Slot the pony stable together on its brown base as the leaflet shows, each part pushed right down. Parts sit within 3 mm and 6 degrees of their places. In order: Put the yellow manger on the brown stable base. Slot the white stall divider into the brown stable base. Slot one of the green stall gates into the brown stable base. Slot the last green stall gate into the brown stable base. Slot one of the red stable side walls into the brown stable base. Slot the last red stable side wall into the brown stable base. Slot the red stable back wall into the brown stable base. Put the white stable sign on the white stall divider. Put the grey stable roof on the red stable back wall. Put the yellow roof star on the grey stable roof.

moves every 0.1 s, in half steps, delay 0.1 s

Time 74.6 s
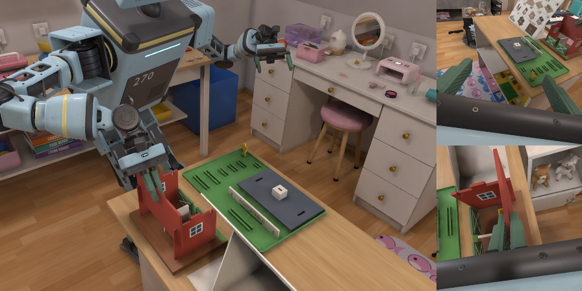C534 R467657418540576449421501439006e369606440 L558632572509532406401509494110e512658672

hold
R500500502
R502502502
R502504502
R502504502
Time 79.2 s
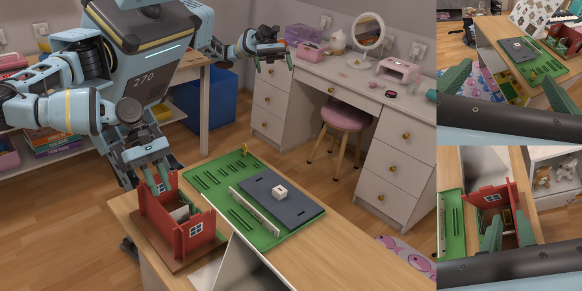C534 R471648420540576449421501439023e373604438 L558632572509532406401509494110e512659672

R567444528
R583480535
R590516536
R590534536
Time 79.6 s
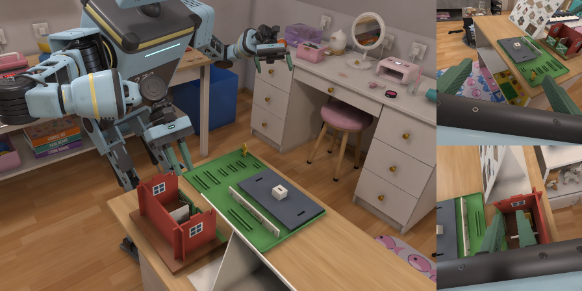C534 R488642427540577449421501439023e392599435 L558632572509532406401508493110e512658672

R584548537e601504503
R581554535500500500500
R579556533
R577560533500500500500
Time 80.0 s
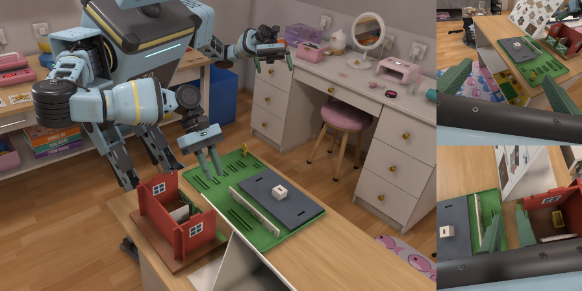C534 R507654434539577449420501439023e414602437 L558632572509532406401509494110e512658672

R577560533
R577558533e585528529
R577558533e583528535
R573560534500500500500e578532539
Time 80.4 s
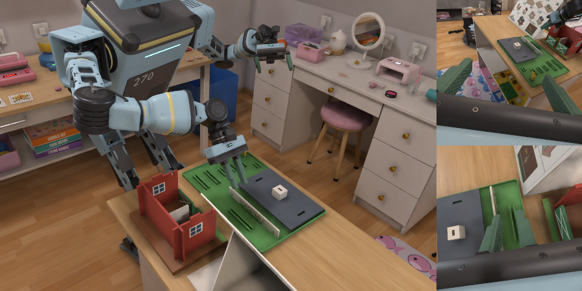C534 R524667442539577449420500440023e433608443 L558632572509532406401509494110e512658672

R556552525
R527538510
R504520502
R498508498
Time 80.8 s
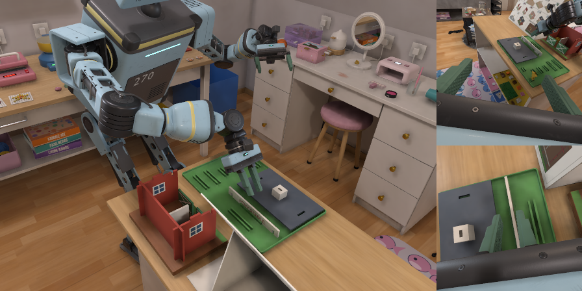C534 R532676445539577449420500440023e441613448 L558632572509532406401509494110e512658672

hold
hold
hold
R500508500
R500520500
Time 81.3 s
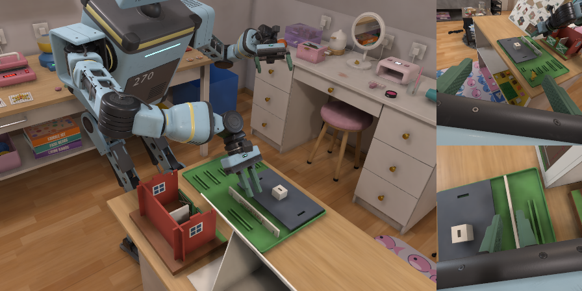C534 R532676445539577449420500440023e441613448 L558632572509532406401509494110e512658672

R500536500
R502548498
R502552498
R500550500498500500500
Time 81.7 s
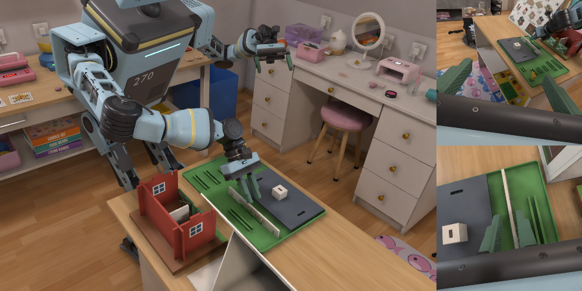C534 R532685444539577449420500440023e442619449 L558632572509532406401509494110e512658672

R500538500
R500526500
hold
hold
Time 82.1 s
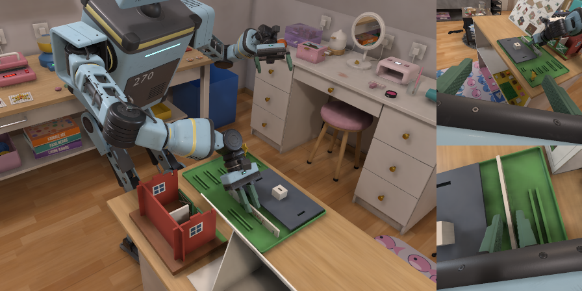C534 R532692444539577449420500440023e442623450 L558632572509532406401509494110e512658672

R500500500
hold
R500500500500500500478
Re504492500
hold
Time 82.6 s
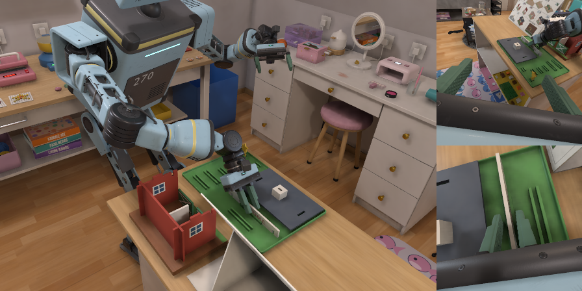C534 R532692444539577449420500440009e443622450 L558632572509532406401509494110e512658672

hold
R500498500
R500492500
R498478498
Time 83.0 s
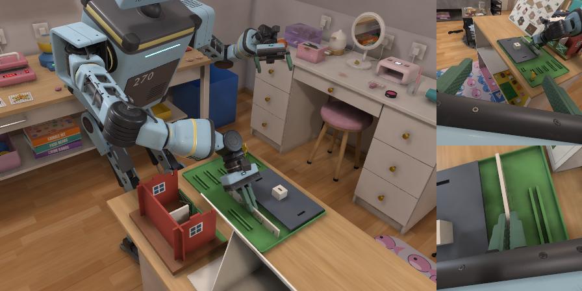C534 R532692445539577449420500440005e443622450 L558632572509532406401509494110e512658672

R492450499
R482426496
R461422491
R443428487e447454467
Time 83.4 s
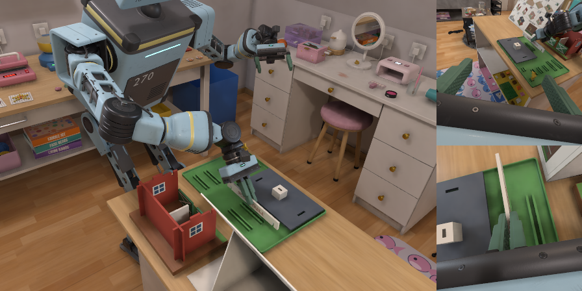C534 R529680444539576448420500440005e437614445 L558632572509532406401509494110e512658672

R432436484
R426444482502500500500
R420450483
R418450481
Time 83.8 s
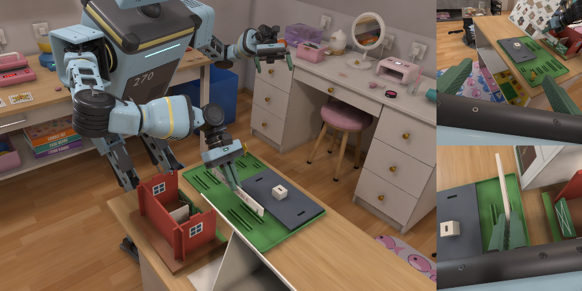C534 R513666441539577449420501439005e420607438 L558632572509532406401508494110e512658672

R416454481
R416460481500500500500e410476486
R414470480
R418482481
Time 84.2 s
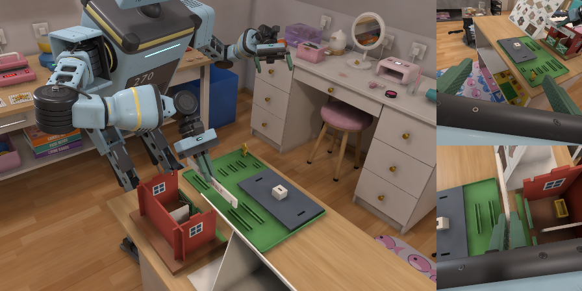C534 R497657437540576449421501439005e406603436 L558632572509532406401509494110e512658672

R449502486
R484514495
R500514500
hold
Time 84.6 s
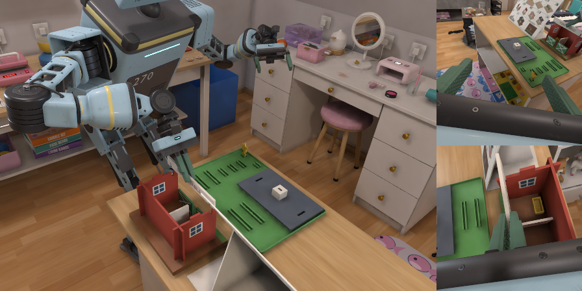C534 R485656435540576449420501439005e393603435 L558632572509532406401509494110e512658672

hold
hold
R504510498500498500500
R508518497
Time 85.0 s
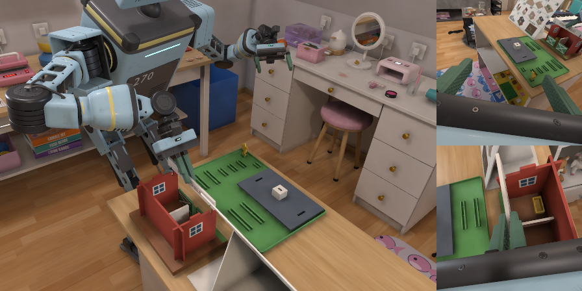C534 R486657435540576449421501439005e393604435 L558632572509532406401509494110e512658672

R506518497
R502514498
R498510498
R496508496
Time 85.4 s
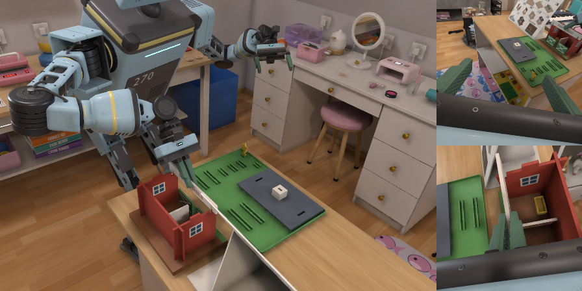C534 R487660434540576449421501439005e394605435 L558632572509532406401509494110e512658672

R493508495
R491508493
R489506493
R492506495
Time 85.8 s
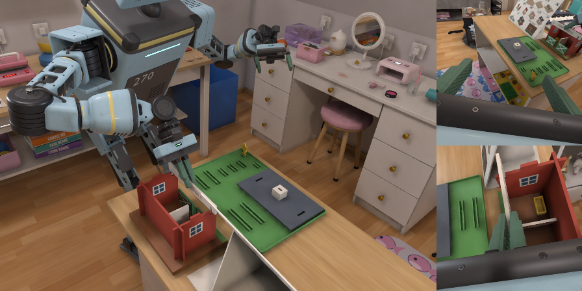C534 R486660434540576450421501439005e393605435 L558632573509532406401509494110e512658672

R500502498
R504502504
R507502505
R508502505
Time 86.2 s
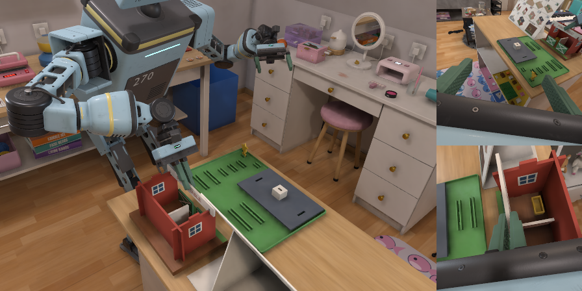C534 R486661433540577449421501439005e393606435 L558632572509532406401509494110e512658672

R506502503
hold
hold
R500500504
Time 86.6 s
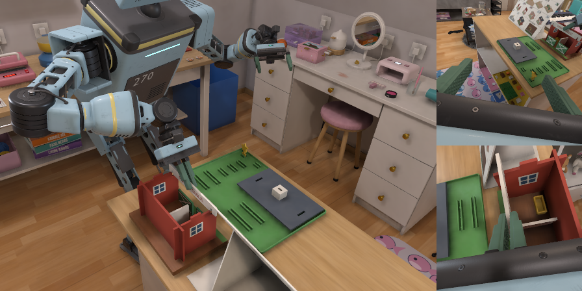C534 R487661434540576449421500439005e394606435 L558632572509532406401509494110e512658672

R501502506
R501502506
R499504506
R497504506
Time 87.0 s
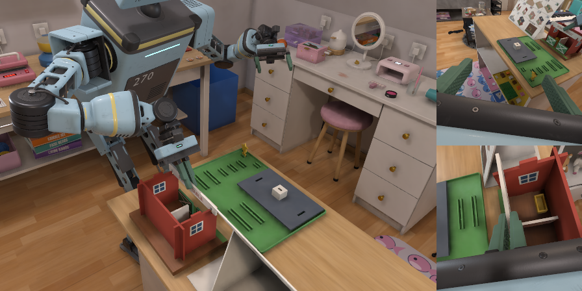C534 R486662435540576449421501439005e394606435 L558632572509532406401509494110e512658672

R496504504e500494500
R496504502
R496504504
R498504502
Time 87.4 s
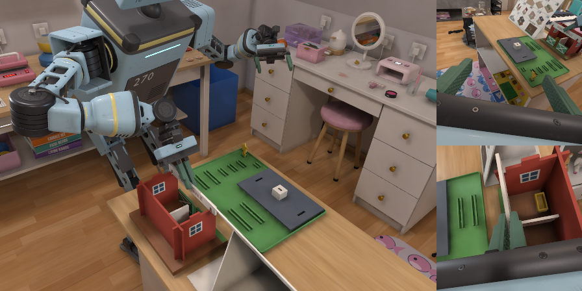C534 R486662436540576449421501439005e394605435 L558632572509532406401508494110e512658672

R500504498
R502504498
R502504496
R502506496
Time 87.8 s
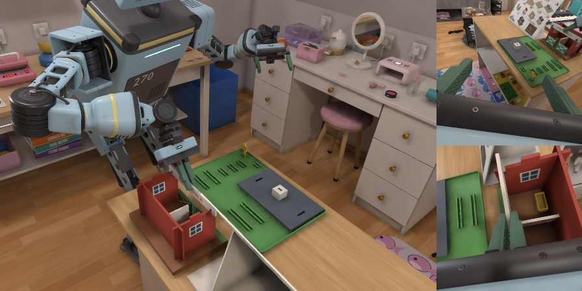C534 R486663435540577450421501439005e395606435 L558632572509532406401509494110e512658672

R500506498
R496506498
R496508496
R493508493
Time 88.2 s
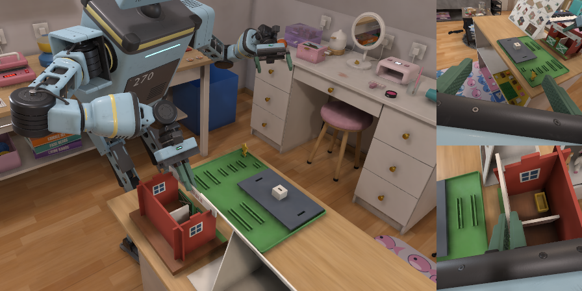C534 R486663435540576450421501439005e394606435 L558632573509532406401509494110e512658672

R491508493
R491506493
R492506495
R498502496
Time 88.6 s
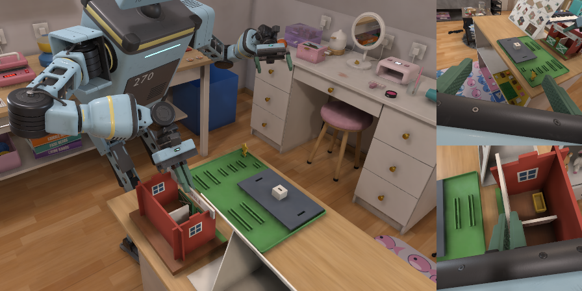C534 R485664434540576450421501439005e393606435 L558632572509532406401508494110e512658672

R502504502
R504506504
R504504504
R502502502
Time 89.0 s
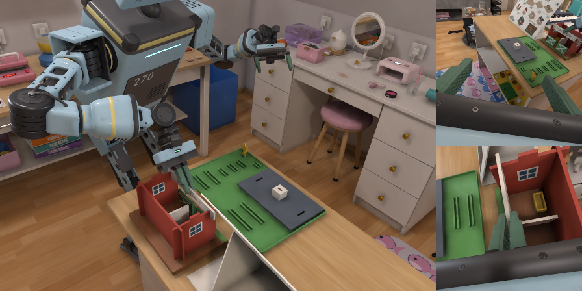C534 R486665434540577449421501439005e394607435 L558632572509532406401509494110e512658672

hold
hold
R500504500
R500508502
R500510502
